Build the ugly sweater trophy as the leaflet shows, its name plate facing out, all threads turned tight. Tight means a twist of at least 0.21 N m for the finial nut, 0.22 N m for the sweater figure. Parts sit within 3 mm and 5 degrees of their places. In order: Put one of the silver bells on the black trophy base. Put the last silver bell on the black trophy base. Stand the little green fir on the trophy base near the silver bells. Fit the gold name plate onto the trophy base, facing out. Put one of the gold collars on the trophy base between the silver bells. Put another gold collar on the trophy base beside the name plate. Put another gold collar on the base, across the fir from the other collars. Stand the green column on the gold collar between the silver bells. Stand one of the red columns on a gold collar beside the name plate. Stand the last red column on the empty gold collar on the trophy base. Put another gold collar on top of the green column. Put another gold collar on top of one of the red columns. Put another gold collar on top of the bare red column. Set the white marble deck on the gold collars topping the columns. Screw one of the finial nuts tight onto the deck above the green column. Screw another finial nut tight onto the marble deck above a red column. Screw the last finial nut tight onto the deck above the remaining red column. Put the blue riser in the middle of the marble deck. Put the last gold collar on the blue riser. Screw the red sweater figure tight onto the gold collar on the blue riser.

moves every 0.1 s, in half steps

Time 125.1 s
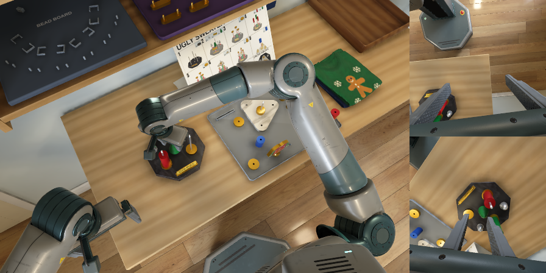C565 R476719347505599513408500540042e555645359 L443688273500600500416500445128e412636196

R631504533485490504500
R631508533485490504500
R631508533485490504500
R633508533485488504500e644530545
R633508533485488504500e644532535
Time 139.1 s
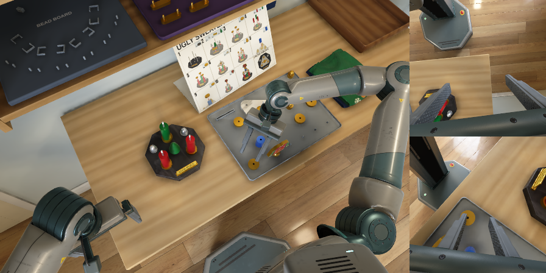C565 R541749346477589461414500551052e640677374 L443688273500600500416500445128e412636195

hold
R509500484
hold
hold
hold
hold
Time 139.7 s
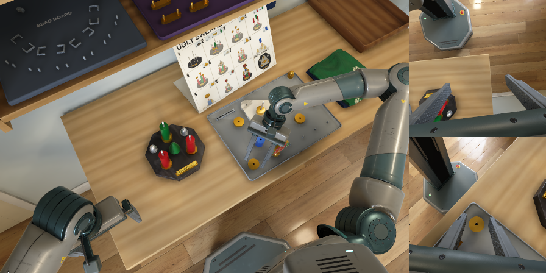C565 R543750341479589460412500547052e642678374 L443688273500600500416500445128e412636196

R502522497
R501546496e491514506
R501556496
R500548497
R501530498
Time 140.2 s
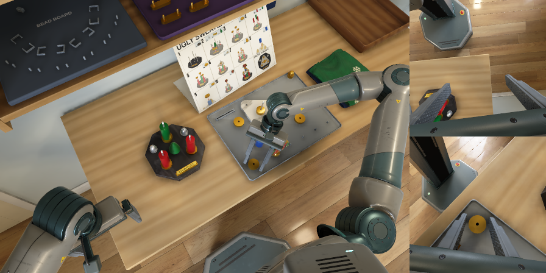C565 R543758341479589460412501547052e641681375 L443688273500600500416500445128e412636195

hold
hold
hold
hold
R501498498500500500460
R501498498500500500460
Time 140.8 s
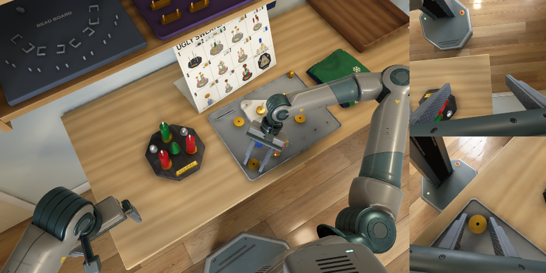C565 R544760341479589460412500547039e641682375 L443688273500600500416500445128e412636195

R501498498500500500461
hold
R500484500500502500500
R500456500500504500500
R496422502500510500500
R488392504500514500500e508450489
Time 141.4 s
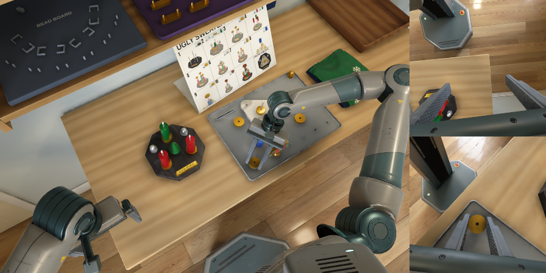C565 R543754341478589460413501549038e642679374 L443688273500600500416500445128e412636195

R464386509500518500500
R433398519500520500500
R404418528500520500500
R387434535500520500500
R379442537500520500500e394456518
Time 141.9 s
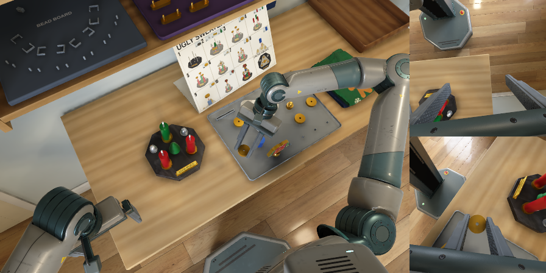C565 R529734346473589464421501561038e632668375 L443688273500600500416500445128e412636196

R377446538502520501500e393456513
R376446537500520503500e394458508
R377446538500520503500e396460502
R377450538500520503500e392468500
R376456540502520501500
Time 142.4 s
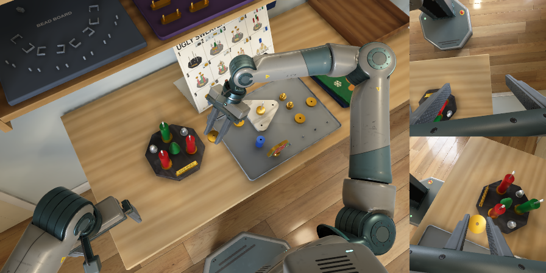C565 R502723355468589467430502572038e609659377 L443688273500600500416500445128e412636195

R374464540502520501500
R372476542502520501500
R372488542502520501500
R374502540502520501500e382504483
R386510537503518502500e392508483
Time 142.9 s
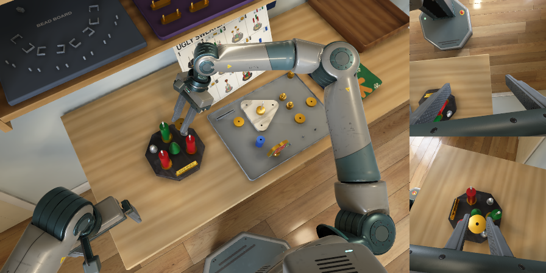C565 R475718364465589472441502581038e584657375 L443688273500600500416500445128e412636195

R405514531503516502500e409512483
R435512523e438514488
R466508513500506503500e465512495
hold
hold
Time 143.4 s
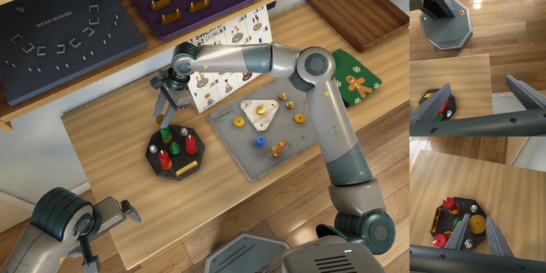C565 R461720368462589476447501585038e571659372 L443688273500600500416500445128e412636195

hold
hold
R502504501
R502508501
R502514501
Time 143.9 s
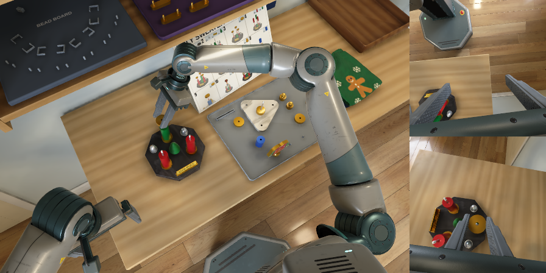C565 R461721368462589476447501585038e571659373 L443688273500600500416500445128e412636195

R503514500
R503514500
R503514500
R503514500
R504514498
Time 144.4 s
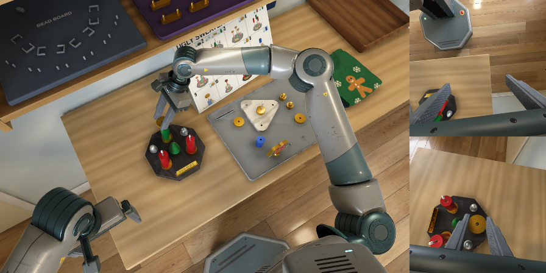C565 R461725368462589476447500585038e571661373 L443688273500600500416500445128e412636195

R504510498
hold
hold
R504504498
R504502498
R505500496
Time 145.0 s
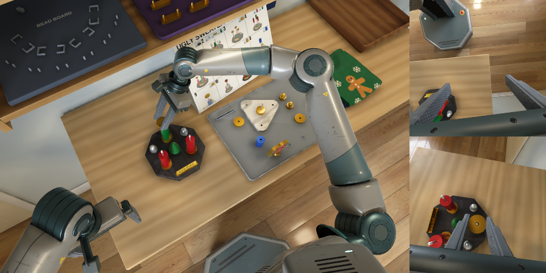C565 R461725368461589476447500585038e572661373 L443688273500600500416500445128e412636195

hold
hold
R504498498
R503500500
R503502500
hold
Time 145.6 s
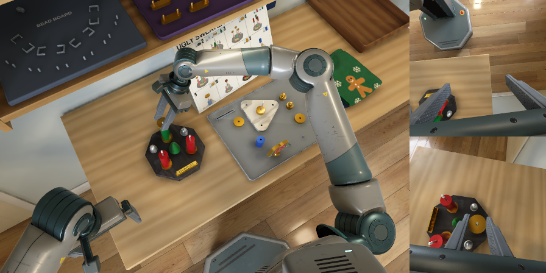C565 R461726368462589476447500585038e572661373 L443688273500600500416500445128e412636195

hold
hold
hold
R502510501
R502522501
R503530500
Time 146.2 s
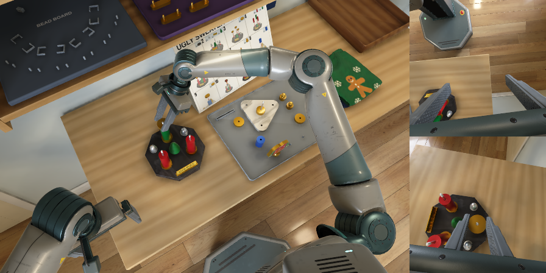C565 R461728368462589476447500585038e571662374 L443688273500600500416500445128e412636195

R503526500
R503516500
hold
hold
hold
hold
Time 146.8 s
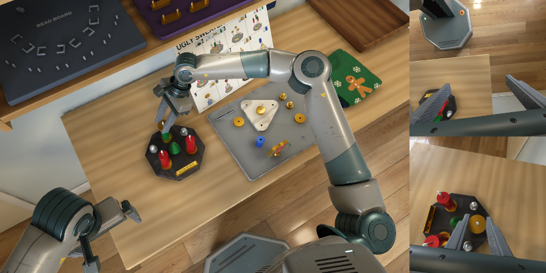C565 R461731368461589476447500585038e571664374 L443688273500600500416500445128e412636195

R503502500500500500514
hold
hold
hold
R515492506
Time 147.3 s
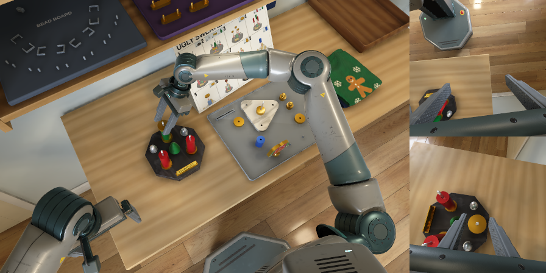C565 R461731368462589476447500585052e571664374 L443688273500600500416500445128e412636195

R538484519
R569480534500498500500
R600484542500494500500e585498518
R622492542500492500500
R632500539500490500500
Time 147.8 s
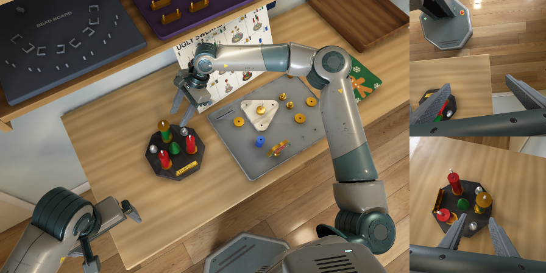C565 R478729376462589475445500583052e585664377 L443688273500600500416500445128e412636195

R635508534500490500500
R635512531498490499500
R635512531498490499500e610520504
R636512532500490497500e607516497
R635510531501490498500e608518493
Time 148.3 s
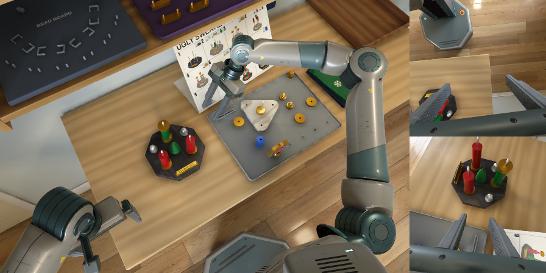C565 R504731383464589472439500580052e611667379 L443688273500600500416500445128e412636195

R636512530501492498500e606524489
R635512531500492500500e604526485
R636512532498490499500e599528482
R635510531498490499500e594526478
R635510531501490498500e585524477
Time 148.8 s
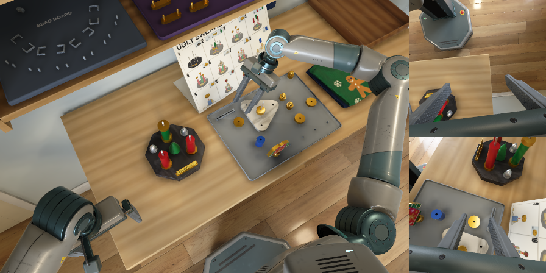C565 R535734390466589470434500575052e634673376 L443688273500600500416500445128e412636195

R633512530501490498500e587524471
R633512530501490498500e580524470
R635512531498492499500e576526468
R635512531498492499500e568524470
R635514531498490499500
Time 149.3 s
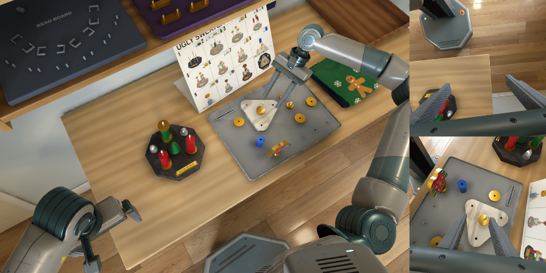C565 R564737397468589467429500571052e652678369 L443688273500600500416500445128e412636195

R633516530501490498500
R632524532501490498500
R629530532501492498500
R627538531501490498500
R623544530501490498500
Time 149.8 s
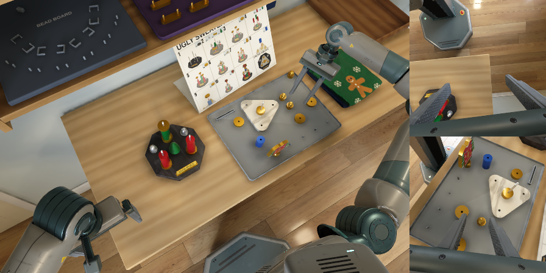C565 R592743405470589466424500565052e664684362 L443688273500600500416500445128e412636195

R611542527501492498500e523512485
R590538522501494498500e516508487
R563526515501496498500
R534514507
hold
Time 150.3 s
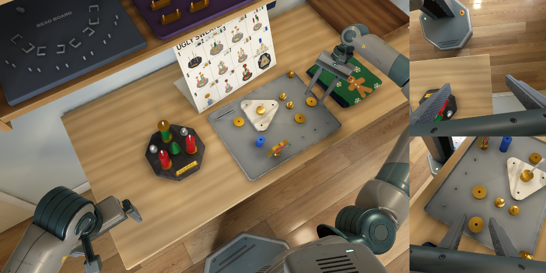C565 R607750409472589465422500563052e669687359 L443688273500600500416500445128e412637196

hold
hold
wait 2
R498496496
R495496497
hold
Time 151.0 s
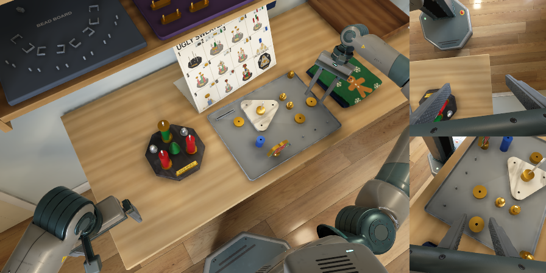C565 R607750409472589465422500562052e669687359 L443688273500600500416500445128e412637196

hold
hold
hold
R501522498500498500500
R502544497
R502556497
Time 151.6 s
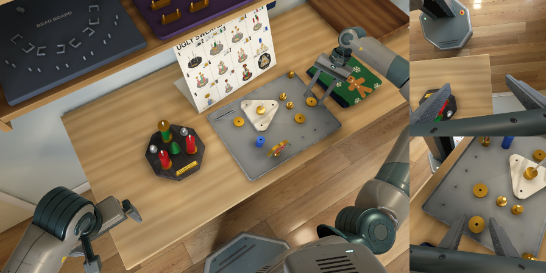C565 R607755409472589464421500562052e668688359 L443688273500600500416500445128e412637196

R500548497
R500530497499500502500
hold
hold
hold
R500498497501500498460
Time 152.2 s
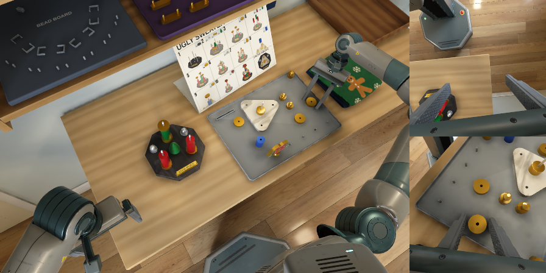C565 R607760408472589463421500562052e668690360 L443688273500600500416500445128e412637196

R500498497501500498460
R500496497500500500460
hold
R501496498500500500460
R501498498500500500490
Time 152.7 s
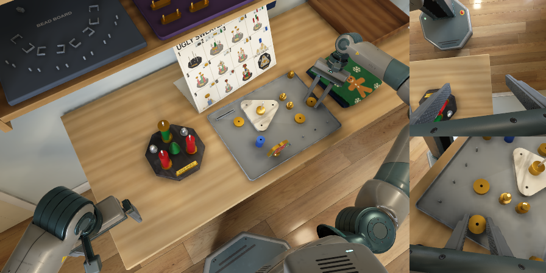C565 R607760408472589464421501562038e668690360 L443688273500600500416500445128e412637196

R500492497502500501490
R497468498502500501490
R490440493
R456430479
R418438460
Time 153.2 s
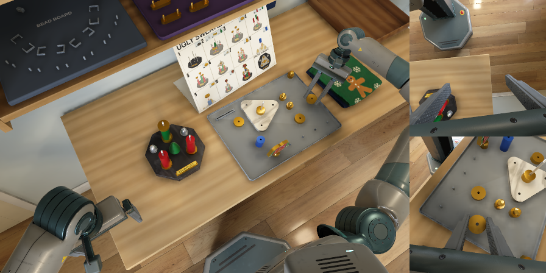C565 R605753408472589464421500562038e669688359 L443687273500600500416500445128e412637196

R389448446498500499500e476478517
R378456441e467474523
R376460440e459470527
R377462438
R375460438
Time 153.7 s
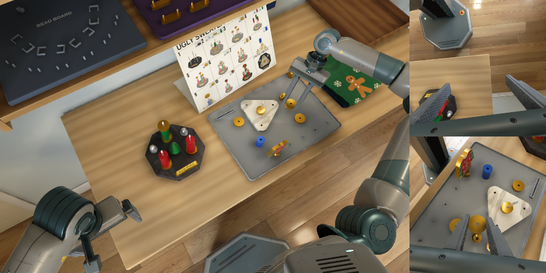C565 R578743395473589464421501562038e662683363 L443688273500600500416500445128e412636196

R375460438
R375460438
R375462438e430466534
R376462440e423462533
R376460440e415462533
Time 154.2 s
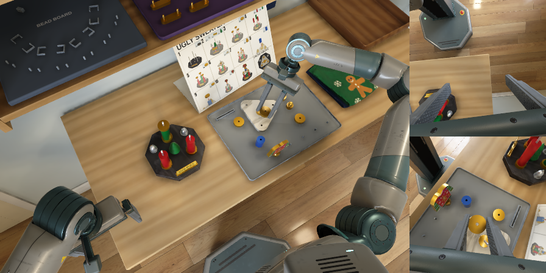C565 R551735382473589464421501562038e648676370 L443688273500600500416500445128e412636196

R376460440499500502500e409464531
R375462438e404462528
R376462440
R376462440
R376462440
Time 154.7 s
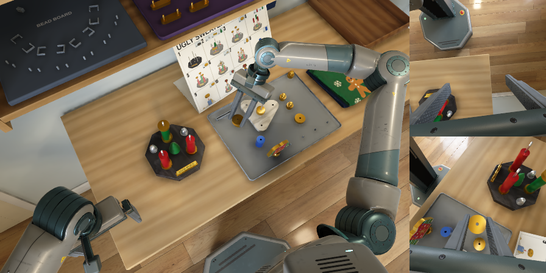C565 R527728371473589463421501562038e628668376 L443688273500600500416500445128e412636195

R376462440e389464512
R376462440e383462506
R376462440e382462500
R376464440e379468495
R376470440e376474491
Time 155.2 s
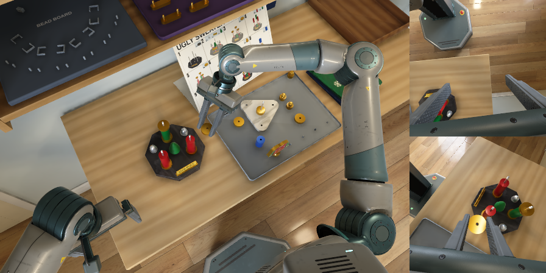C565 R500720359473589463421501562038e603660377 L443688273500600500416500445128e412636195

R375480438e376482486
R375490438e373488482
R375500438e374496477
R381508440e376502474
R398514450e395508475
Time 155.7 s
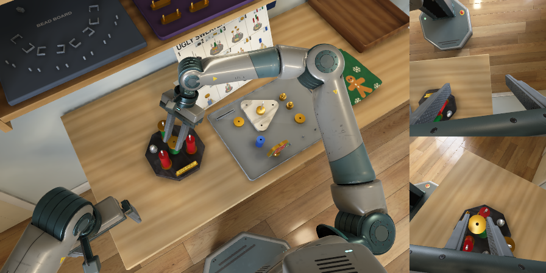C565 R470719345473589463421501561038e576657373 L443688273500600500416500445128e412636195

R420512461e417510478
R453508477e449508486
hold
R498500496499500502500
hold
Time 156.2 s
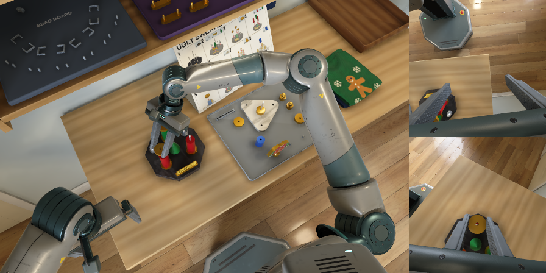C565 R462721341472589463421501562038e566658370 L443688273500600500416500445128e412636195

hold
R501498498
R501500498
R503506500
R503510500
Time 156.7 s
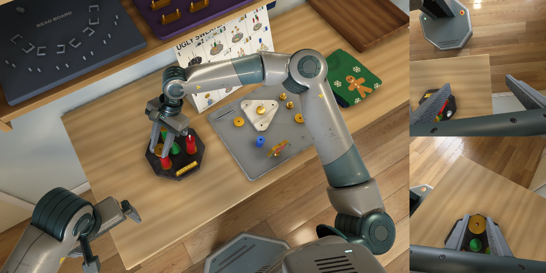C565 R462721341472589463421501562038e566658370 L443688273500600500416500445128e412636195

R503514500
R503514500
R503514500
R503518500
R501520498
